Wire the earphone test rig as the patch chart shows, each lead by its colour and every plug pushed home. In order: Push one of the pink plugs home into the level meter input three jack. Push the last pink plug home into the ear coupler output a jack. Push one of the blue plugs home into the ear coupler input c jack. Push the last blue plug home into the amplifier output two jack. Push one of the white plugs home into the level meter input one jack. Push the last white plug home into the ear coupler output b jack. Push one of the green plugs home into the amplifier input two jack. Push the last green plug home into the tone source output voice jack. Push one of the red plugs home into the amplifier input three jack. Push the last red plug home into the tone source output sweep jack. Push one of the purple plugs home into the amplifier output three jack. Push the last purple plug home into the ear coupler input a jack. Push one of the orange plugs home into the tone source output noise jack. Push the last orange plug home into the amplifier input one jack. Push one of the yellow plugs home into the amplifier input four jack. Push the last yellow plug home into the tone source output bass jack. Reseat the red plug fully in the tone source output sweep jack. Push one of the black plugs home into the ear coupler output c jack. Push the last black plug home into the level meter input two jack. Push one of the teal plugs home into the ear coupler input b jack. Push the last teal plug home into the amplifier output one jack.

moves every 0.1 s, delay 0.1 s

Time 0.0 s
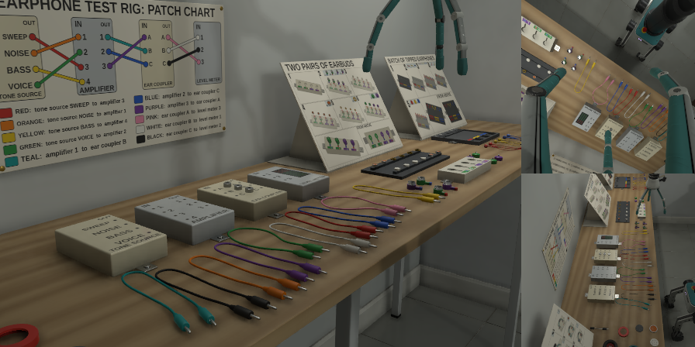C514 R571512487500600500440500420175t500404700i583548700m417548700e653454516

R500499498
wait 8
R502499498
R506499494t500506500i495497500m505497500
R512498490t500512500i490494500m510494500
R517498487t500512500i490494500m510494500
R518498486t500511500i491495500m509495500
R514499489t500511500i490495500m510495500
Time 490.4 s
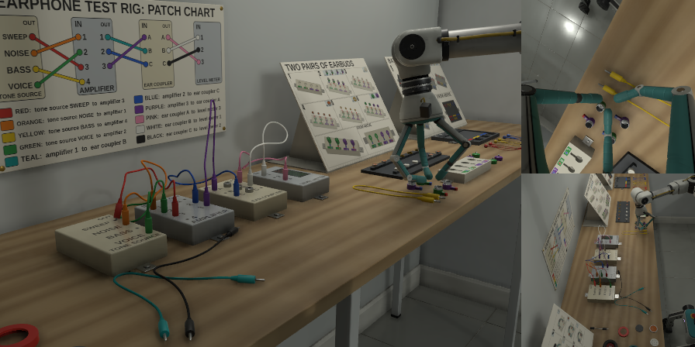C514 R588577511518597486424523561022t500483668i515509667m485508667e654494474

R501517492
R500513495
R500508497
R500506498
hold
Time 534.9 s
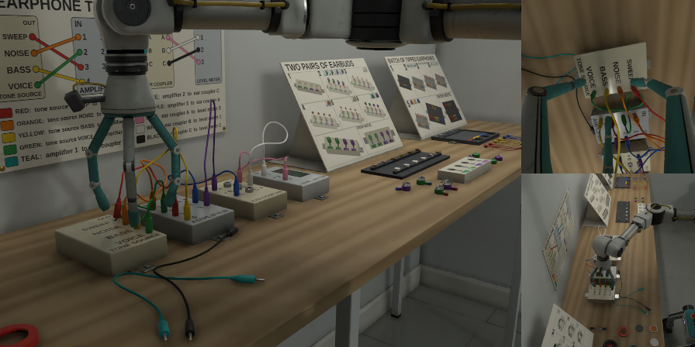C514 R450562442500600500483500598099t500444700i548528700m452528700e543490450

R501492499
R500492499
R500492499
R500491498
R501491498
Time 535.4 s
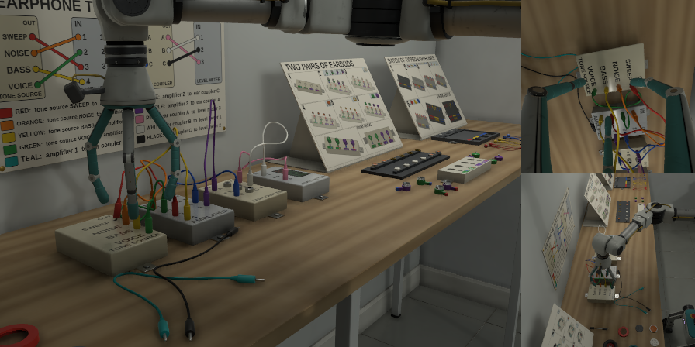C514 R450559442500600500483500598099t500444700i548528700m452528700e543489449

R501491499
R500491499e498494497
R500491499
R500491498
R501492498
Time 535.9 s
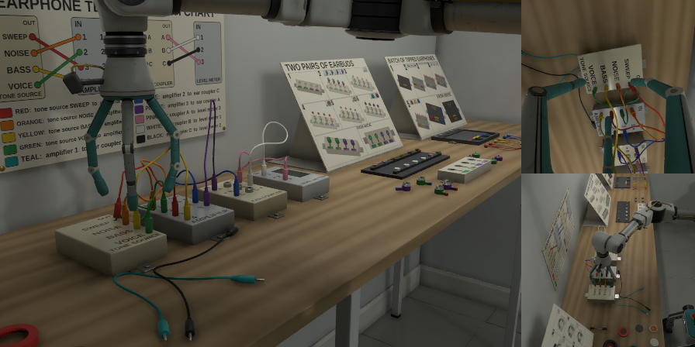C514 R450556442500600500483500598099t500444700i548528700m452528700e543487449

R501492499
R500491499
R500491499
R500491498
R501491498
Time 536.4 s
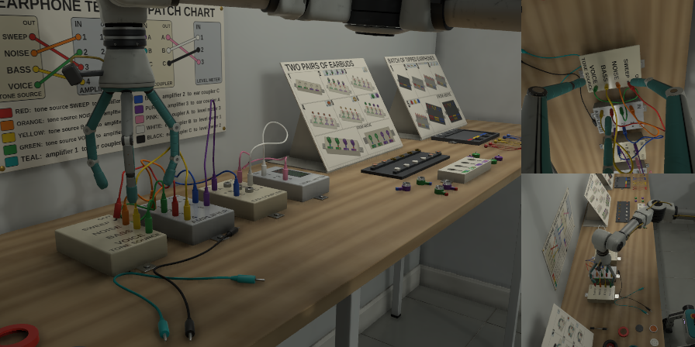C514 R450553442500600500483500598099t500444700i548528700m452528700e543485449

R501491499
R501491499
R500491499
R500491498
R500492498
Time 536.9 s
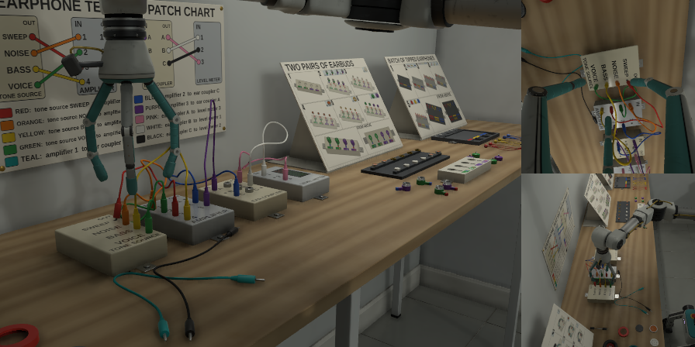C514 R450550442500600500483500598099t500444700i548528700m452528700e543484449

R501493498
hold
hold
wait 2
R500497499t500505500i496498500m504497500
R500495499t500510500i491495500m509495500
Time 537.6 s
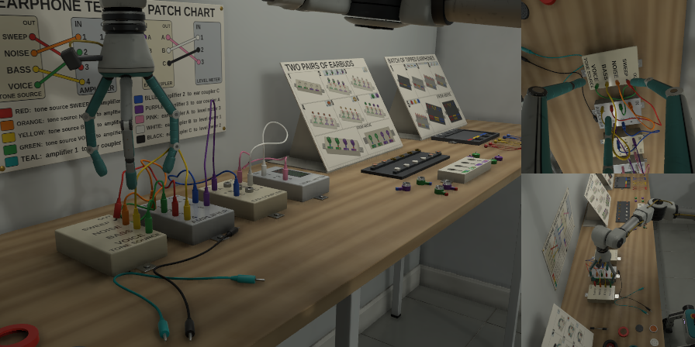C514 R450548442500600500483500598099t500444700i548528700m452528700e543483448

R500491499t500512500i490494500m510494500
R501488498t500512490i490494492m510494491
R501486498t500512478i490494479m510494479
R501484498t500512470i490494470m510494470
R500484498t500511479i491495477m509495478
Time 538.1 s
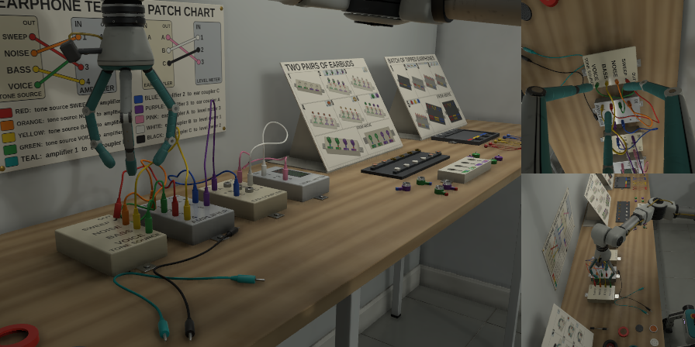C514 R451545442500600500483500598057t500465682i530517684m470517684e543481448

R500484499t500511490i491495489m509495489
R498487500501500500500t500501500i501501500m499501500
R496490502503501500500t500507497i492495496m508495496
R493496504505502501500t500502500i498499500m502499500
R490501507507502501500t500505500i495497500m505497500
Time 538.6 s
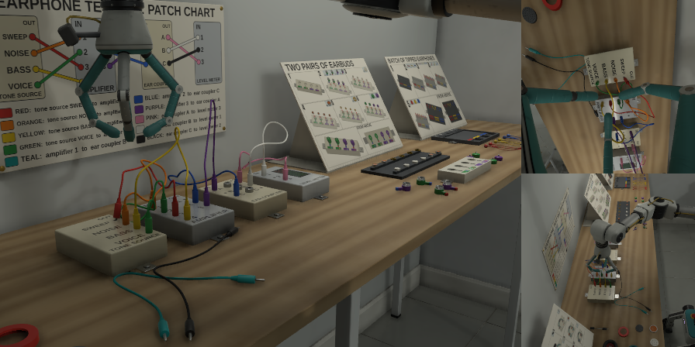C514 R450540443500600500483500599038t500475667i522513668m478513668e542479447

R488505509508502501500t500505498i494497498m506497498
R487508510509503501500t500514492i483490490m517490490e488501484
R487509510510503501500t500499501i500500501m500500501
R487508511510503501500
R487508510510503501500
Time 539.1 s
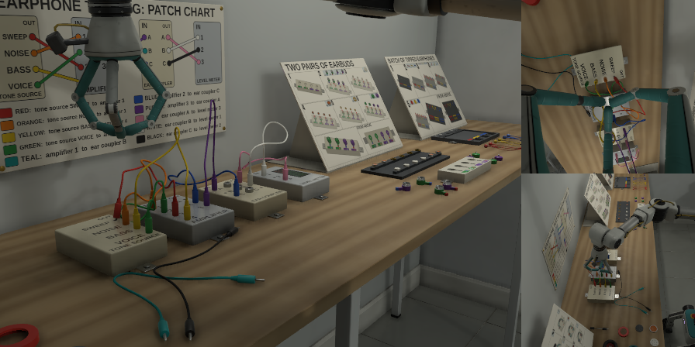C514 R445542448499599512487488598014t500484665i511506664m489506664e537479441

R488510510509503501500
R490511507509502501500
R493512506509502502500
R496515503509502502500
R498517501508502502500
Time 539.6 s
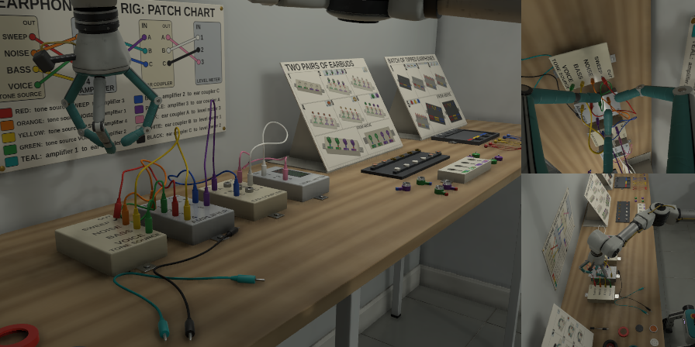C514 R440547452498597524490476597026t500480667i517510668m483510668e534481437

R500518500508502501500
R500518500507502501500
R500518500507502501500
R501518500507502501500
R501518500506502501500
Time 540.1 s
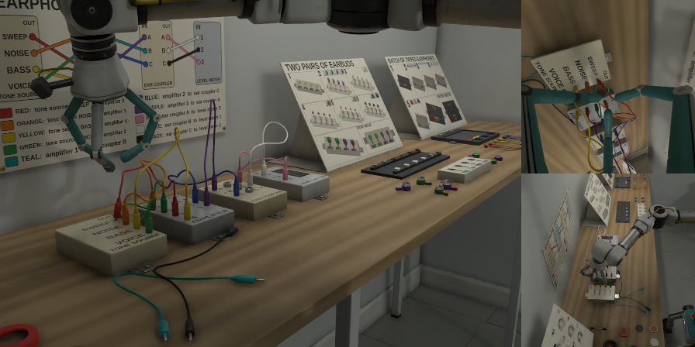C514 R440553454498595532493467594026t500480667i517510668m483510668e534484437

R501518501e497510498
R501517502502501500500e497509497
R500517502e497508496
R500516502
R500515502
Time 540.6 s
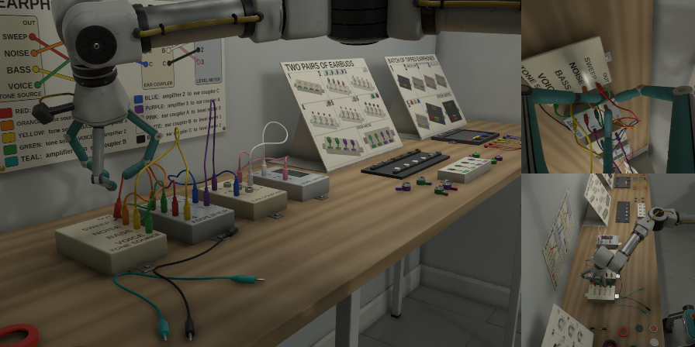C514 R440561455498593537495463593026t500480667i517510668m483510668e534488437

R501514502
R501514501
R501512500
R501510500
R500508500
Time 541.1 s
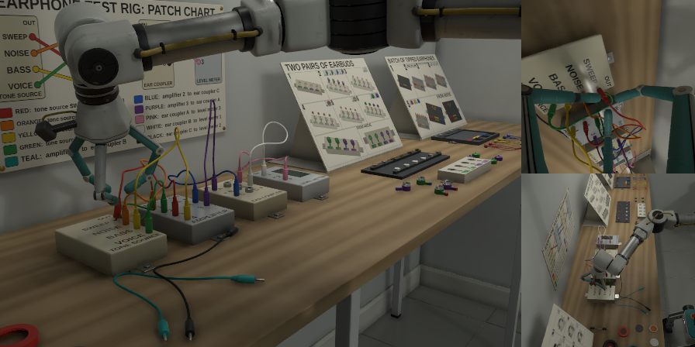C514 R440567456498593537495463593026t500480667i517510668m483510668e533491437

R500506499
hold
hold
R501499499
R501499499
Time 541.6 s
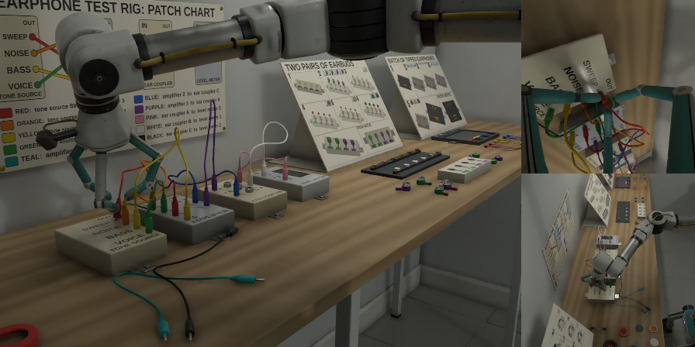C514 R440569456498593537495463593026t500480667i517510668m483510668e533492437

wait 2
R501499498t500503500i497499500m503498500
R501499497t500505500i495497500m504497500
R501499496t500505500m505497500
R500499495t500505500i496497500m505498500
R500499494t500505500i495497500m505498500
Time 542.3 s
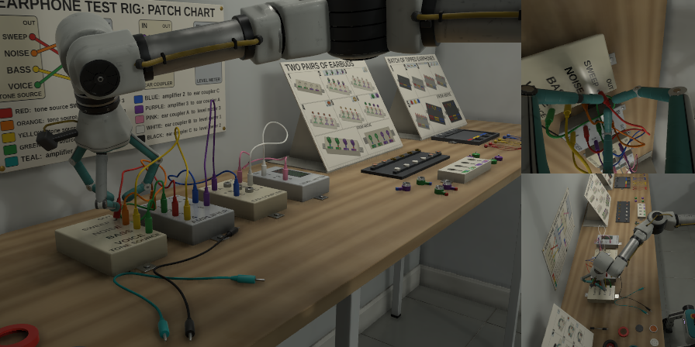C514 R440569456498593537495463593015t500485667i512507668m488507668e533493437

R500499492t500505500m504498500
R499498491t500502499i497499498m503498498
R499499491t500507496i491495495m510493494
R499499492t500511493i486492491m516490490
R499499492t500510494m517490490
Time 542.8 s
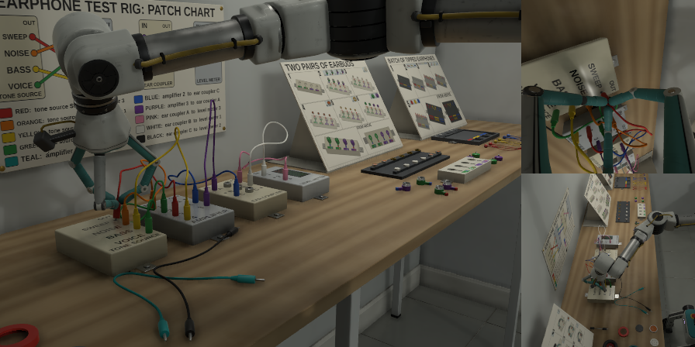C514 R440569454498593537495462593004t500494665i507503666m490505668e533493436

Rt500496504i500501501m503499499
Ri500502502m503499499
Rm504498499
Rm505497497
Rm506497497
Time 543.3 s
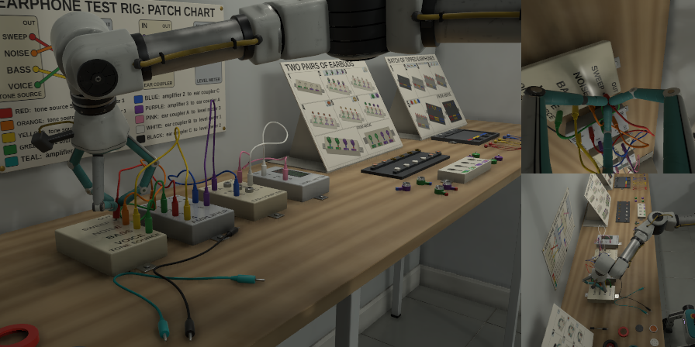C514 R439569452498593537495463593005t500492667i507504668m491505669e533493436

Rm502499499
Rm499500500
hold
R502498500m499501501
hold
hold
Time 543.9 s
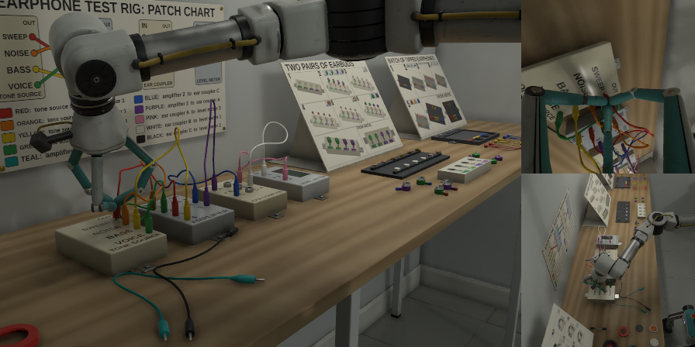C514 R439569452498593537495463593003t500492668i507505668m493504667e532493435

hold
hold
Rt500497500i502501499m497502500
R501498499t500492500i507504499m491505500
Rt500490500i509505500m488508500
Rm489507500
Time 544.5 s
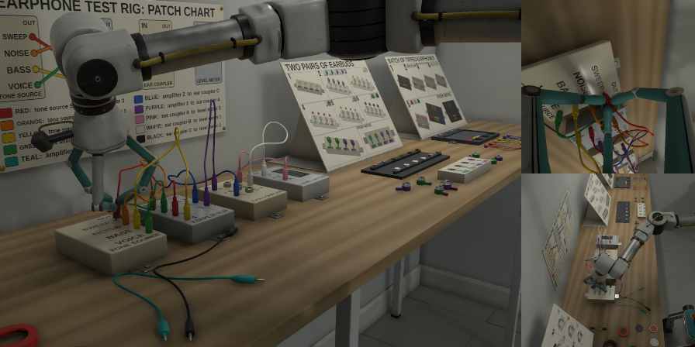C514 R440569453498593537495463593015t500486668i511507667m488507667e533493436

Rm497502500
Rt500499500m501499500
Rm503498500
R501499501496500500500
R501500503491500500500
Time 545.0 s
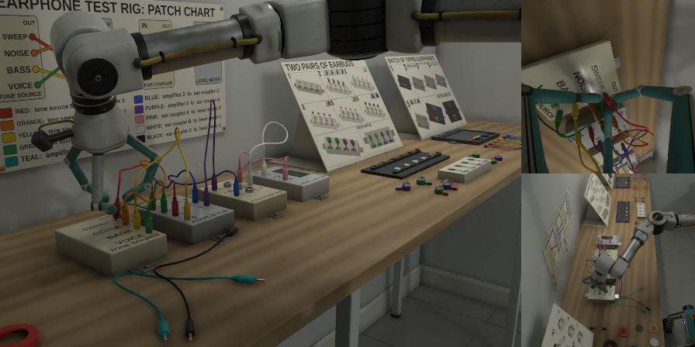C514 R440569453498593537495463593025t500481668i516510668m483510667e533492436

R502500506485500499500
R503501507481500499500
R503501507479500499500
R503501507480500499500
R502500504486500500500
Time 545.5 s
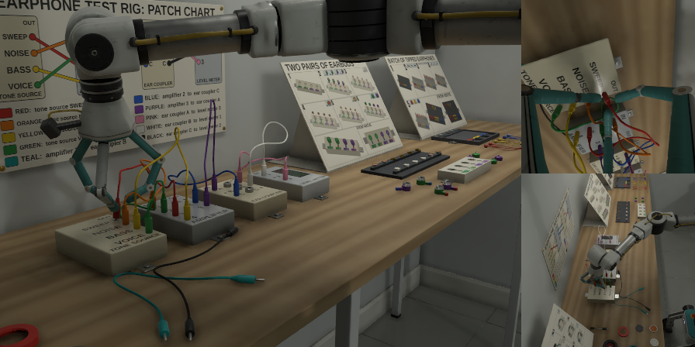C514 R440570454499599517495483598025t500481668i516510668m483510667e534494437

R502500501492500500500
hold
hold
R501499499
hold
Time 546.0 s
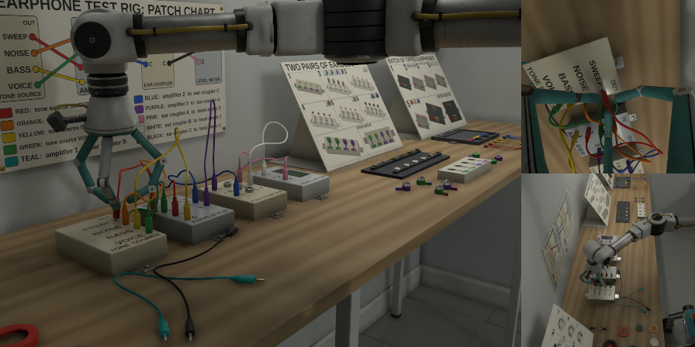C514 R440571454500600507495493600025t500481668i516510668m484510667e533495436

hold
hold
Rt500505500i496497500m504497501
Rm504497500
Rt500505500i496497500m504497500
Rt500500499i495498500m505498500
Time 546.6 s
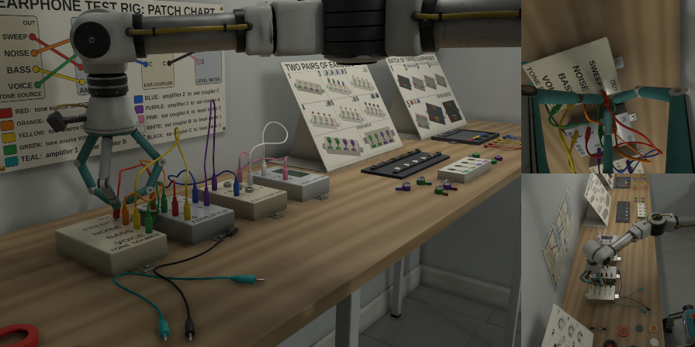C514 R440570454500600507495493600017t500485668i513507668m487507668e533495436

Rt500499500i495498500m504498500
Rt500501500i499500500m501500500
Rt500508497i495497496m505497496
Rt500516490i486491489m514491489
Rt500522484i478487482m522487482
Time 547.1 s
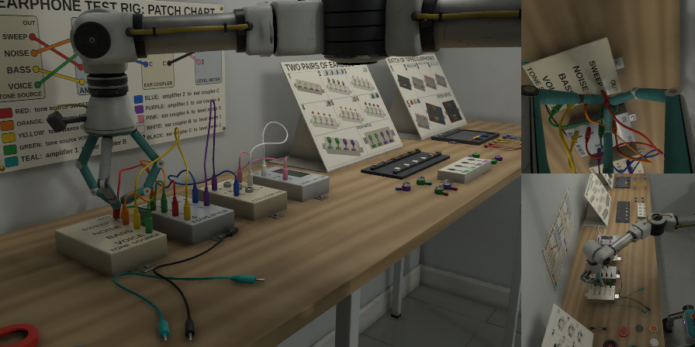C514 R440571454499600507495493600004t500488666i507505666m495503664e533495436

Rt500520487i479487485m519489487
Rt500516491i483489489m516490490
hold
Rm516490489
hold
Rt500516491i484489489m515491490
hold
Rt500515492i485490490
Rm514492491
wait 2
R501499499t500514492i486490490m513492491
R501499498
R500499496
R500499495
R500499493
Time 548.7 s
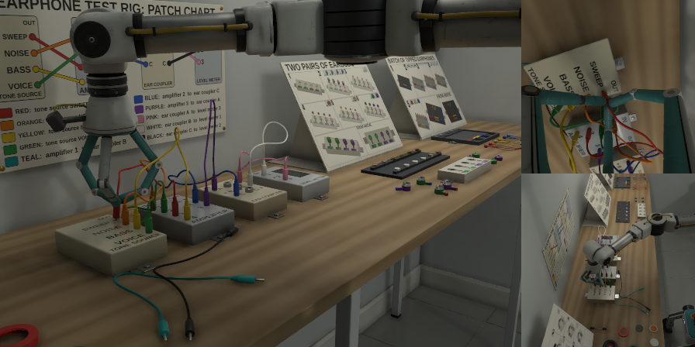C514 R440570454499600507495493600003t500490665i505505665m495503665e533495436

R499499493
R499499492t500513493i487490491m513492492
R499499491
Rt500512494
R500499494i488490492m512492492
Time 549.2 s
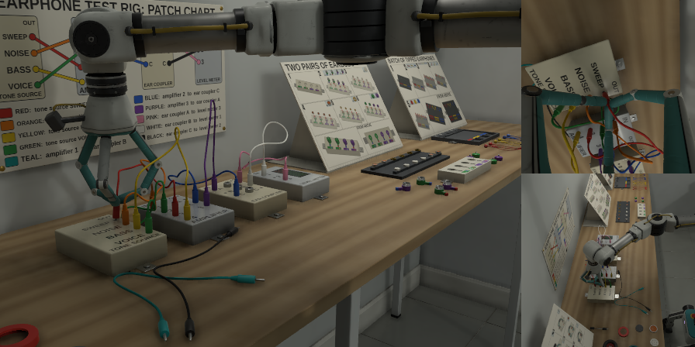C514 R440570453499600506495494600003t500491665i505506666m495504665e533495435

Rt500510495i491491493m510494494
Ri490491493
hold
Ri491491494
hold
R501502498t500509495m509494495
R501503498
R501505498
R501507498i492492494
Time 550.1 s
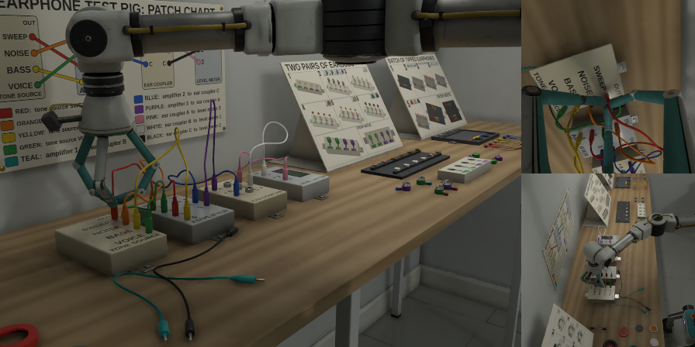C514 R440570452499600507495493600003t500491665i504506666m495503665e532495435

R501509499
R502509499
R502508499
hold
Rt500510495i491491494
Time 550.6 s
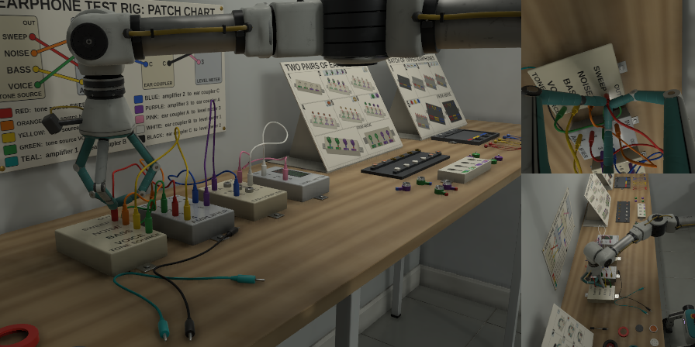C514 R440571452499600507495493600003t500491665i504507665m495504665e532495435

Ri490490494m510493494
Rt500511495m511493494
Ri490490493
R501507499
hold
R501508498
R501509498
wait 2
R501510498
R502510498
R502511498
hold
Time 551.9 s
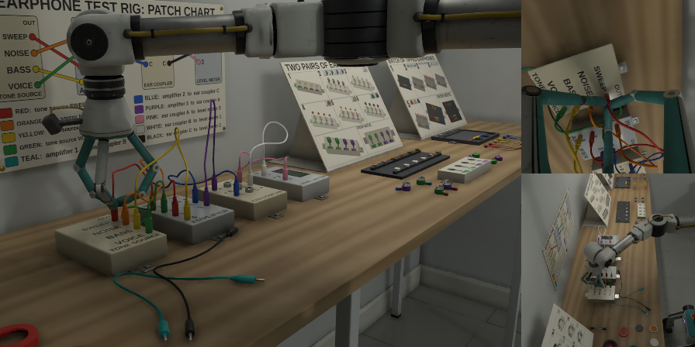C514 R440571452499600507495493600003t500491665i504507665m495504664e532496434

hold
R502512499t500511494i489489493m512492493
Rt500512494
R501513499
Ri488488492m513491493
R501513499t500513494i487488492m514491493
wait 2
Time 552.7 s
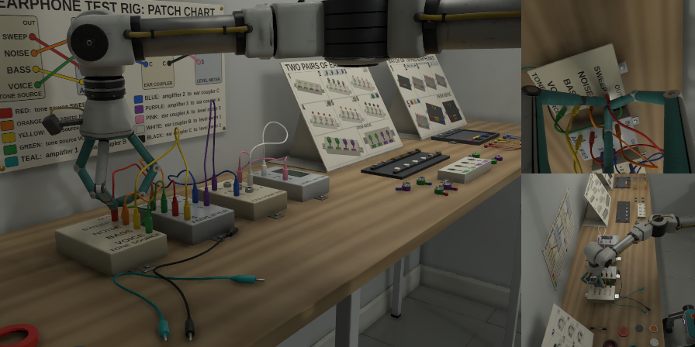C514 R440571451499600507495493600003t500491664i503507664m495504664e532496434

R502514499
R502514498
R503515498
Re500504501
R503515497
hold
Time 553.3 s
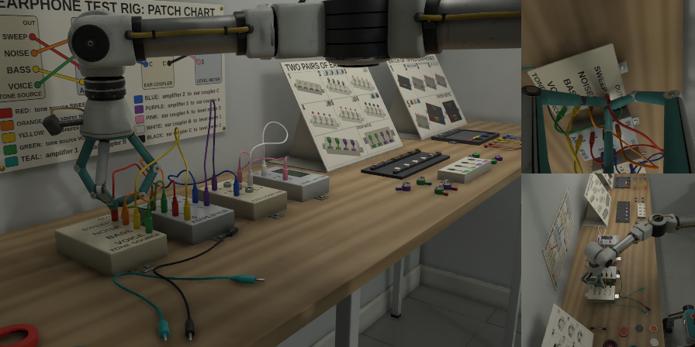C514 R440571451498600507495493600003t500492664i503508664m495504663e532496435

hold
R502515498
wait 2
R502513498
R502511498
R502508498
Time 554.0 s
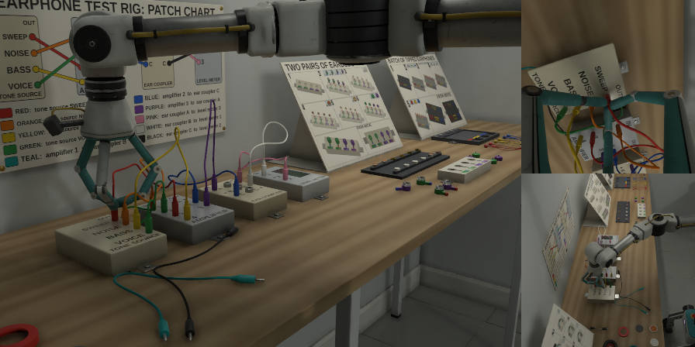C514 R440571451498600507495493600002t500492664i503507663m495504663e532495435

R502506498
R502504498
R502502498
R502500498t500511494i489488493m513492493
R502499498i490489494m512493494
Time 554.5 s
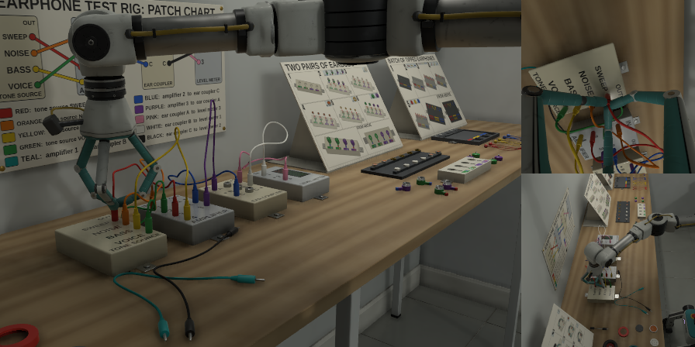C514 R440571451499600507495493600002t500492665i503507664m495503664e533495436

R502499498t500510495m511493494
Ri491490494m510494495
Rt500509495i492491494
Rt500509496i493491495m509495496
Rt500508496m508496496
Rt500507497i494492496m507496497
R501500498t500506497i495493497m506497497
